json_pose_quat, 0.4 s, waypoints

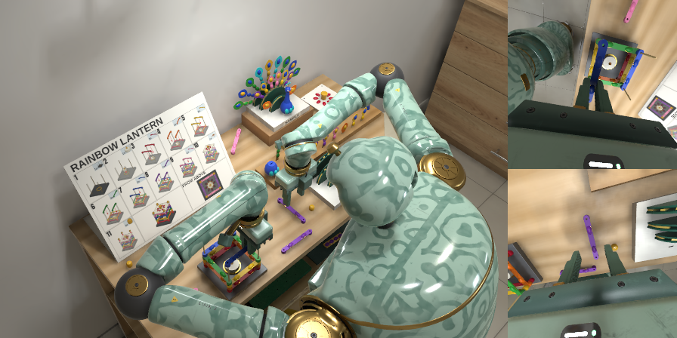R 419 -163 77, 0 0 -100, -15 -99 0, 44. L 379 78 157, 0 0 -100, 99 -15 0, 11. Base. Camera -29 555 1166, 42 -50 -76, -77 -64 0
{"right": {"position": [0.419, -0.163, 0.077], "rotation": [0.000, 0.997, -0.076, 0.000], "gripper": 0.044}, "left": {"position": [0.379, 0.078, 0.157], "rotation": [0.002, -0.759, -0.651, -0.001], "gripper": 0.011}, "base": [0.000, 0.000, 0.000]}

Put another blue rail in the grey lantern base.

{"left": {"position": [0.378, 0.074, 0.152], "rotation": [0.001, -0.759, -0.651, -0.001], "gripper": 0.000}}
